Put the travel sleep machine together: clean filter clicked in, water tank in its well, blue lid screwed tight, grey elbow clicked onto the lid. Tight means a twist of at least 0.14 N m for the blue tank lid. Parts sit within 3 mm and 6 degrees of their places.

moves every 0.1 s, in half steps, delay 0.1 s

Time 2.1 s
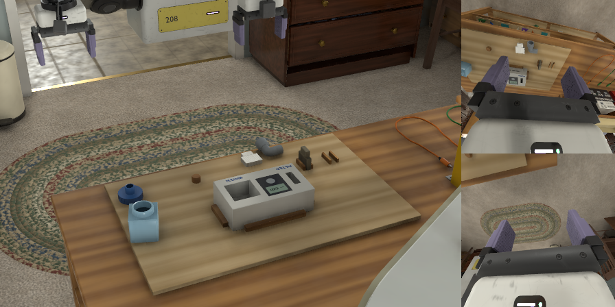C533 R412646572500600500408500460094e350616623 L515655620500600500592500540094e581623666

hold
B505500500
B517500500
B532500499
B545500499
B554500499
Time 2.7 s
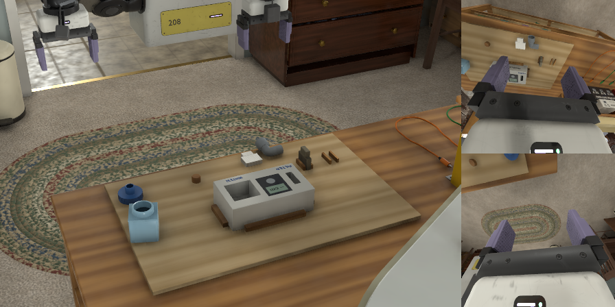C533 R417646561500600500408500460094e355616612 L519655609500600500592500539094e585622654

B556500499
B552500499
B543500500
B530500500
B514500500
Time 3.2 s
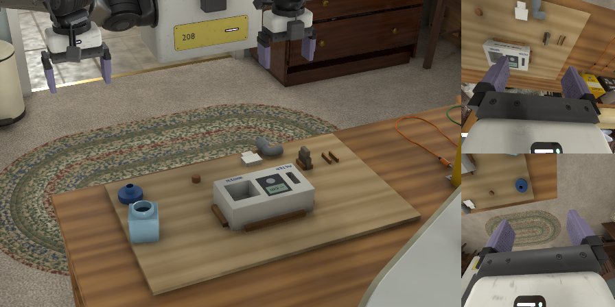C533 R427646537500600500408500461094e365616589 L529655584500600500592500539094e595623631

hold
hold
hold
hold
hold
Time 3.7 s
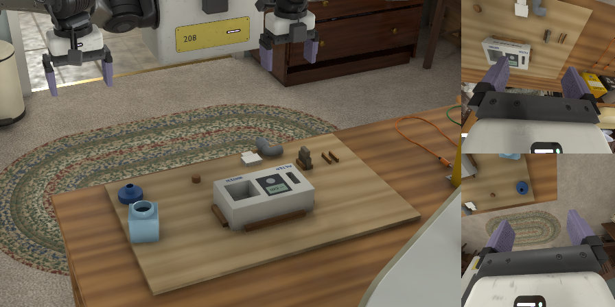C533 R427646537500600500408500461094e365616589 L529655584500600500592500539094e595623630

hold
R507512495500504500480 L494512502500500500460
R516526490500508500500 L488526507500500500460
R526544484500510500500 L478546510500498500460
R534560477500512500500 L471562515500498500460
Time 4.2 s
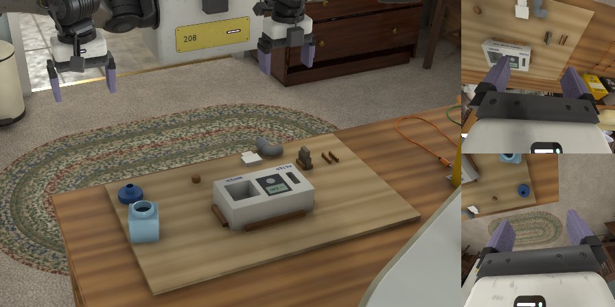C533 R430651535500600500406500465083e367616586 L527661586500600500592500540082e595625629

R544578469500516500500 L462580518500500500460
R552590466500516500500e544506463 L454594521500500500460
R553598466500516500500e548520457 L453602524500498500467
R553600464500516500500e549534454 L455602523
R552602466500514500500 L456602520
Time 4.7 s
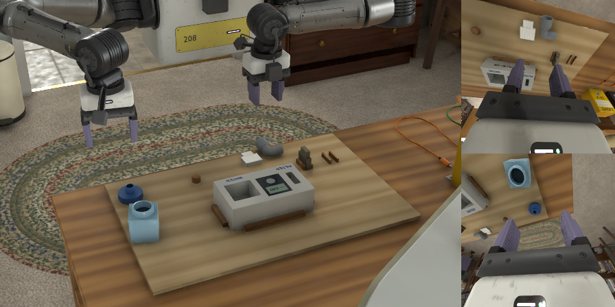C533 R443676526499600501402500479074e379621575 L515686591501600500591500541037e590638622

R548600468497514499500 L460600519501498502500
R539590473497512499500 L468590516e479550482
R531576480500510500500 L475574513
R522554485500508500500 L482554509
R514536491 L489536504
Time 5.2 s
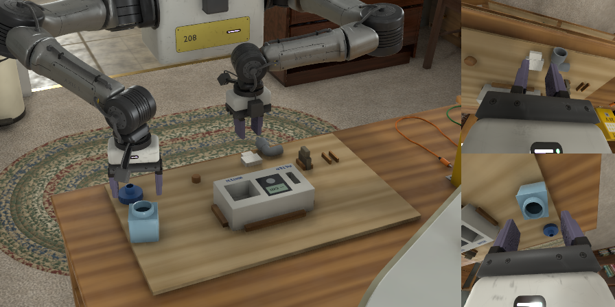C533 R453698519499600501401499490074e391629567 L507708595500600500591500541031e585651618

R505518496497502499500 L494516502
hold
hold
hold
L501508497
L501518497
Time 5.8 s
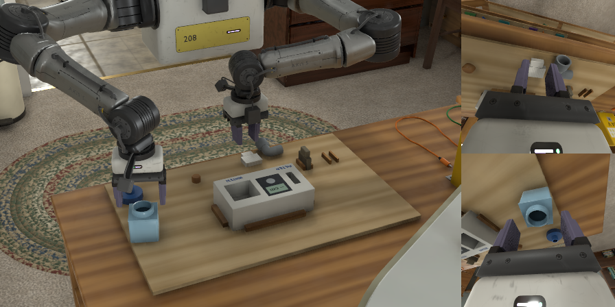C533 R454700519500600500400500490074e391630566 L506710596500600500591500541031e584652618

L500528500500498500500
L498534501
L498536501
L499530498
L500522500
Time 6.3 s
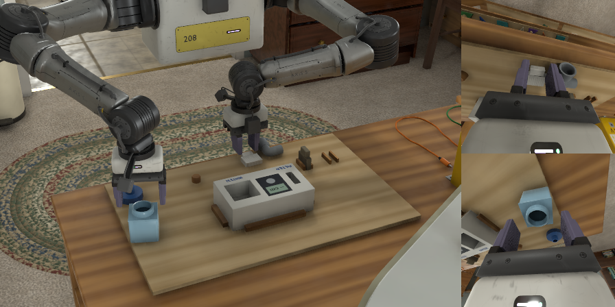C533 R454700519500600500400500490074e391630566 L506719595500600500591500542031e583658618

L500512500
hold
hold
L500500500500500500469
hold
hold
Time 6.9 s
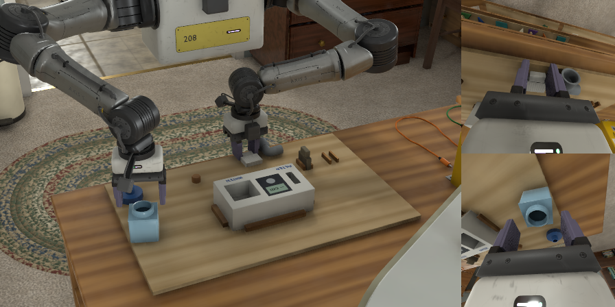C533 R454700519500600500400500490074e391630566 L506721595500600500591500542031e583659618

hold
hold
hold
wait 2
L500488500
L502472499
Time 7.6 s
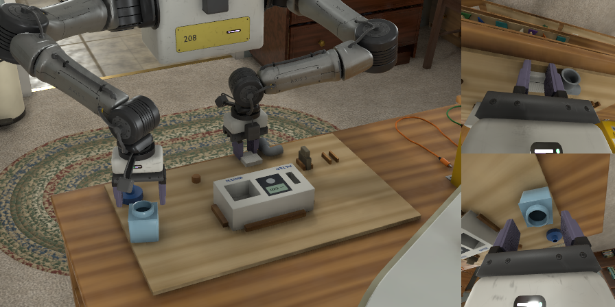C533 R454700519500600500400500490074e391630566 L506720595500600500591500542027e583659618

L503448497e504464499
L504428492498502501500e504448499
L506406487495508504500
L509394484490518508500
L510398479481532511500
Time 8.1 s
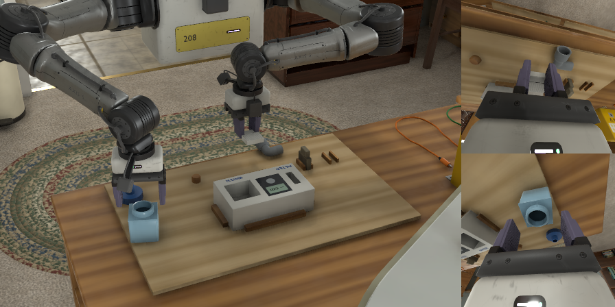C533 R454700519500600500400500490074e391630566 L508699593496600496593505536027e587645619

L510408475471546515500
L511422471463558516500
L510432469455564516500
L510442469449568512500e547498542
L512446470444568505500e546502543
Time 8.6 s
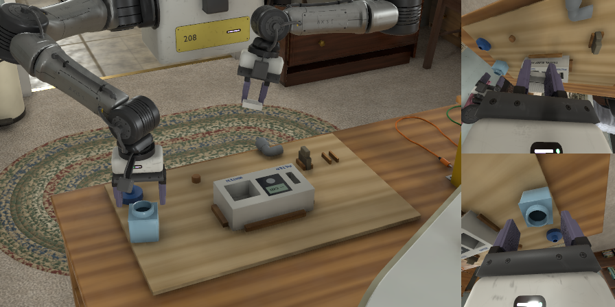C533 R454700519500600500400500490074e391630566 L510678585474591469595520478027e599640629

L512450470442566498500e540504541
L514456467438562493500e535510538
L514458467436560489500e533510537
L514462469434558484500e530508536
L516466469433554480500
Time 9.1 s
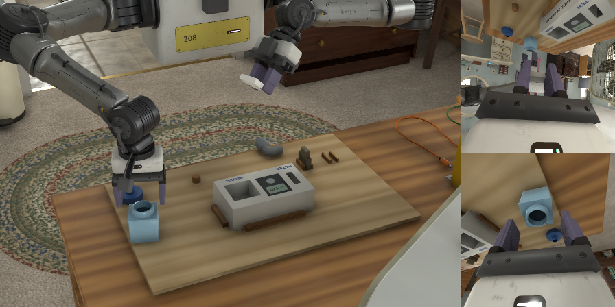C533 R454700519500600499400500490074e391630566 L514666576453568443566484426027e608642639

L516470469432552476500
L516474469432548472500
L515478471431544470500
L515480471429542469500e515496522
L518484472427540465500
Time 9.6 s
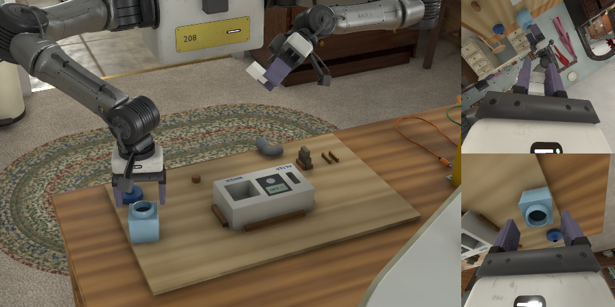C533 R454700519500600500400500490074e391631566 L518659568439541432520425437027e613643646

L518488472427536463500
L516490473427534463500
L514496476429532462500
L515498477428530460500
L513502478426528461500
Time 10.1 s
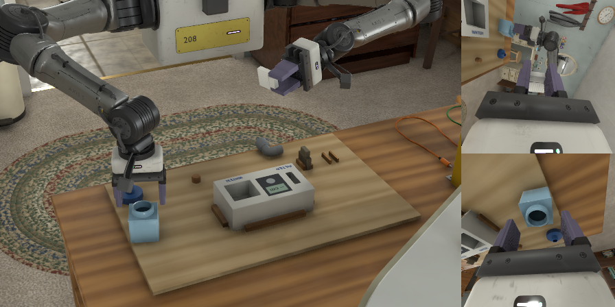C533 R454700519500600500400500490074e391631566 L522657561427518434476403500027e614640648

L513506478426528461500
L513512478426526461500
L512516481424524462500
L513520483424524462500
L513526483425522464500e491544486
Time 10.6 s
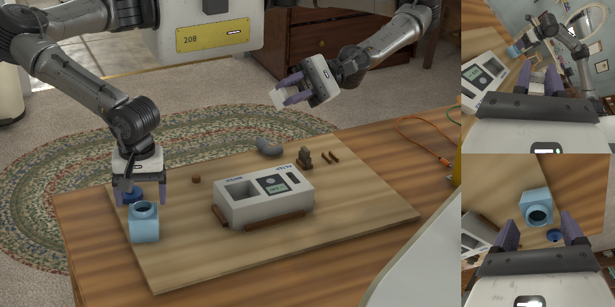C533 R454700519500600500400500490074e391631566 L526660556416503446455442568027e613647646

L512538481430522466500
L512550481436520470500
L514570480451514477500
R500500500 L513586483467510485500
L510590486480506492500e478556487
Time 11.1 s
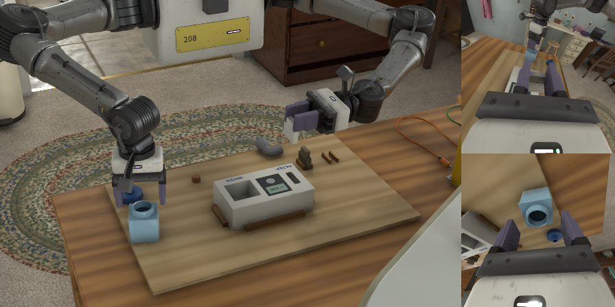C533 R454700519500600500400500490074e391631566 L529676551408500460460496592027e608663641

L506582487
L505564492
L503544497499500498500
L502520499
hold
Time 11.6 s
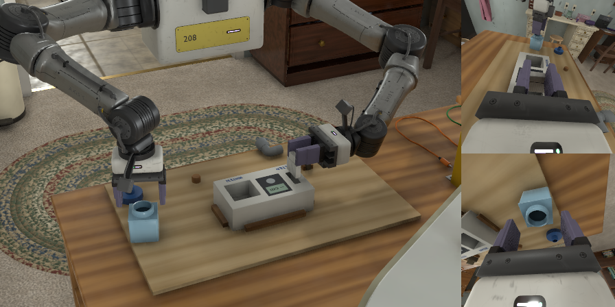C533 R454700519500600500400500490074e391630566 L531691549408500461461500592027e605671640

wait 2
L500500500
L500502500
L499504498
L497504499
L497506499502498499500
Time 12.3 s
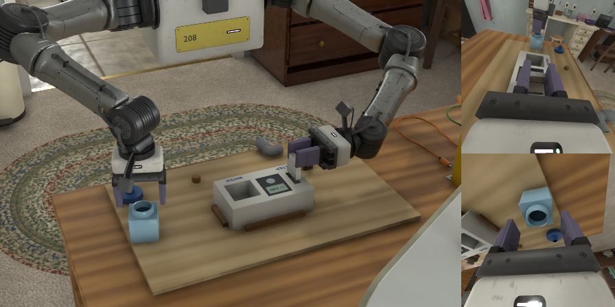C533 R454700519500600500400500490074e391630566 L530692549408500461461500592027e605672639

L498508501
L500510500
L500510500
L500510500
L500510500
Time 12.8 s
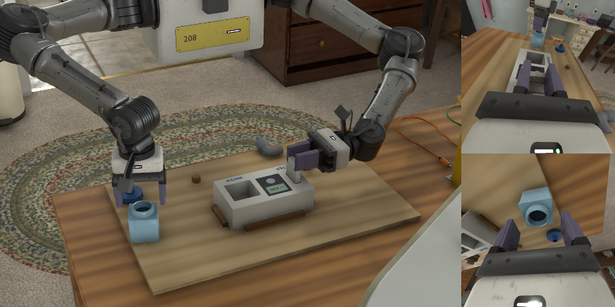C533 R454700519500600500400500490074e391630566 L530694549408501460460499592027e604673640

L500512500
L500512500
L500510500
L500510500
L500512500
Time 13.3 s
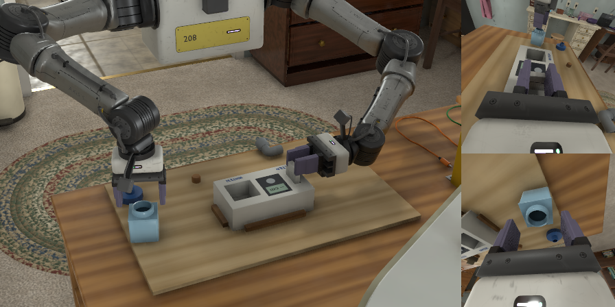C533 R454700519500600500400500490074e391630566 L530697549408501460460499592027e603675640

L500512500
L500510500
L500510500
L500512500
L500510500
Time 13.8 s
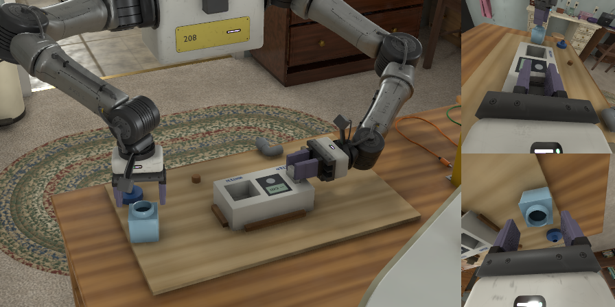C533 R454700519500600500400500490074e391630566 L530700549408501460460499592027e603677640

hold
hold
L501506502
L501510502
L499516504
L500522506
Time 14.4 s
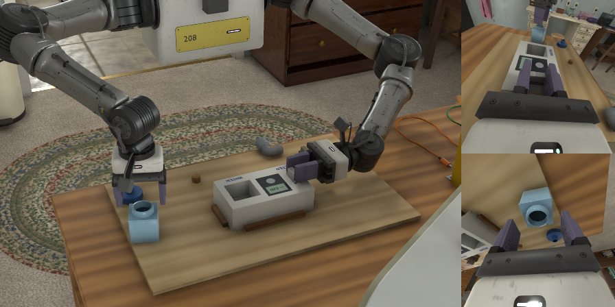C533 R454700519500600499400500490074e391630566 L530701549408500460460500592027e602678640

L499528509501500497500
L499532509
L499532509
hold
hold
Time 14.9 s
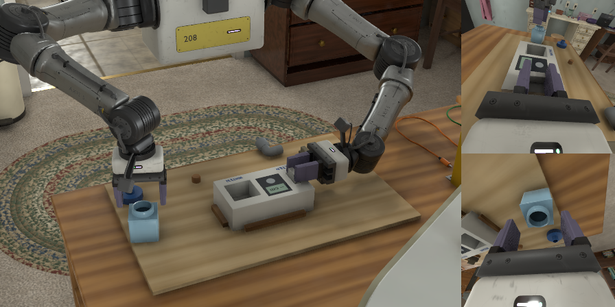C533 R454700518500600499400500490074e391630566 L530701549408499461461500592027e602679640

L498526507503500497500
L499520504501500497500
L501512502502500499500
L501506502500498500510
L501506502500498500509
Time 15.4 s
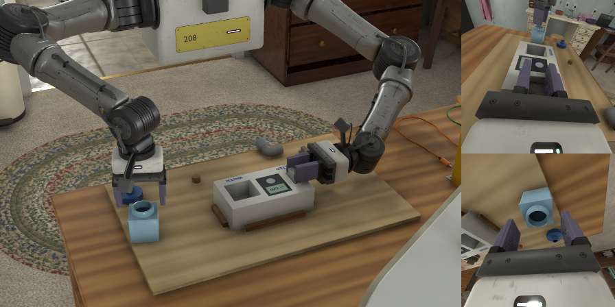C533 R454700519500600499400500490074e391630566 L530701549408498460460501592027e602679640

hold
hold
L499504503
hold
L499502503
R501508502 L499494503
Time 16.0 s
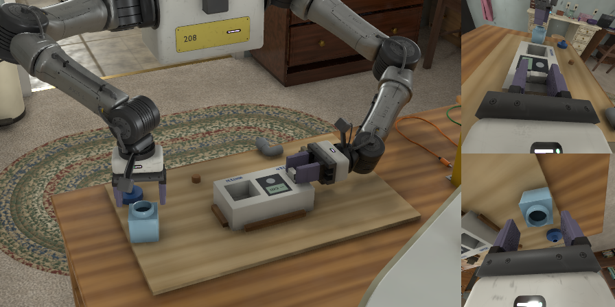C533 R454700519500600499400500490074e391630566 L531701549408498460460501592035e602679640

R501518502 L502484506
R503528501 L513466512
R502534499 L523452523
R503536501502502499500e509512495 L535442538
R501532502e509510495 L547436553
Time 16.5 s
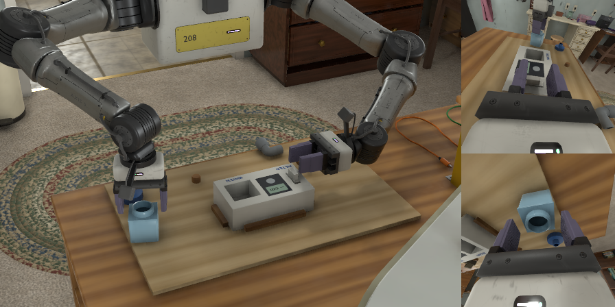C533 R454706519500600500400500491074e393633565 L534693553408499460460500592036e609673646

R500522500500500500500e502504499 L558438566
R500512500497500499480 L564444570
R500506500500500500500 L561456567e543460572
L551466558
L536474540
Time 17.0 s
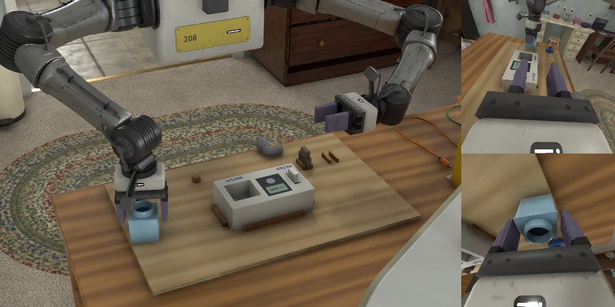C533 R454710519500600500400500491074e393634565 L549678570409499460459500591036e622662665

L522484526
L511494513
hold
L500500500
R500500500500500500495
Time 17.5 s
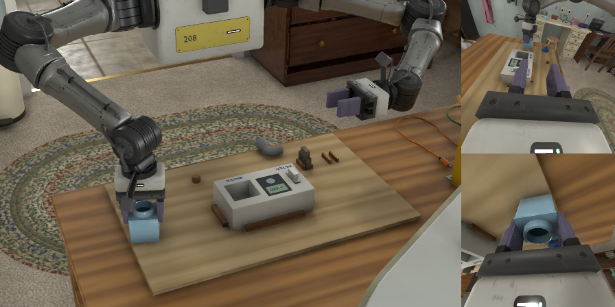C533 R454710519500600500400500491057e393634565 L554675575408499460460500592036e623661669

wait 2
R503490503500498500500
R510478505500496500500
R524464508500494500500
R543454514500490500500
R566448523500486500500
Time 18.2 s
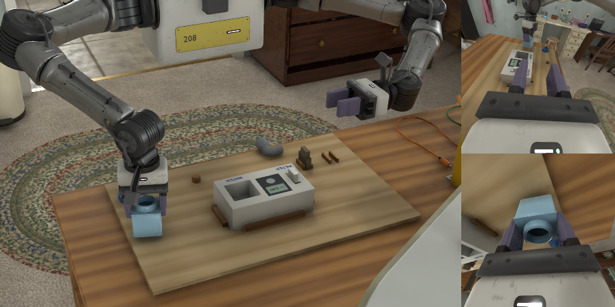C533 R458705521500600500401500488057e395631565 L554675575408499460460500592036e623661669

R584448531500484500500e550468490
R597452537500484500500e564466489
R606462538500484500500e574474488
R608474539500484500500e581484488
R606486540500484500500e582488491
